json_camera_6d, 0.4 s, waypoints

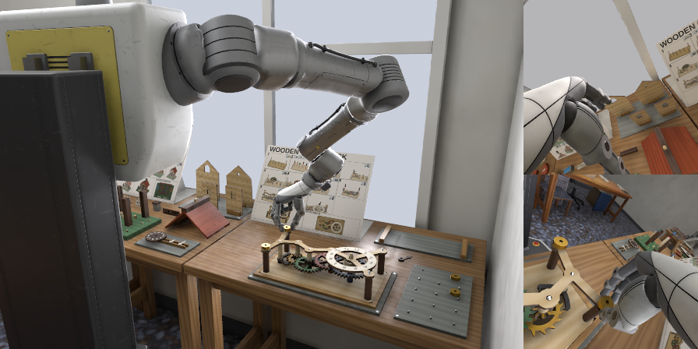R 78 159 1247, -4 96 29, -99 -6 8, 14, tips 16 34 134, 28 65 135, 8 65 135, -11 46 61. L -280 -168 1397, 2 96 29, -33 28 -90, 104, tips 9 10 133, 25 -112 135, 6 -113 135, -11 -113 131. Base. Camera 607, -2 -96 -29
{"right": {"position": [0.078, 0.159, 1.247], "rotation": [-0.092, 0.287, -0.953, -0.995, -0.064, 0.077], "gripper": 0.014, "thumb": [0.016, 0.034, 0.134], "index": [0.028, 0.065, 0.135], "middle": [0.008, 0.065, 0.135], "ring": [-0.011, 0.046, 0.061]}, "left": {"position": [-0.280, -0.168, 1.397], "rotation": [0.944, 0.078, -0.320, -0.329, 0.276, -0.903], "gripper": 0.104, "thumb": [0.009, 0.010, 0.133], "index": [0.025, -0.112, 0.135], "middle": [0.006, -0.113, 0.135], "ring": [-0.011, -0.113, 0.131]}, "base": [0.000, 0.000, 0.000]}

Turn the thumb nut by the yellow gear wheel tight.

{"right": {"position": [0.078, 0.160, 1.245], "rotation": [-0.211, 0.283, -0.935, -0.977, -0.099, 0.191], "gripper": 0.000, "thumb": [0.022, 0.077, 0.111], "index": [0.022, 0.043, 0.125], "middle": [0.005, 0.042, 0.123], "ring": [-0.011, 0.046, 0.060]}, "left": {"position": [-0.280, -0.168, 1.397], "rotation": [0.944, 0.078, -0.321, -0.329, 0.277, -0.903], "gripper": 0.104, "thumb": [0.009, 0.010, 0.133], "index": [0.025, -0.112, 0.135], "middle": [0.006, -0.113, 0.135], "ring": [-0.011, -0.113, 0.131]}, "base": [0.000, 0.000, 0.000]}
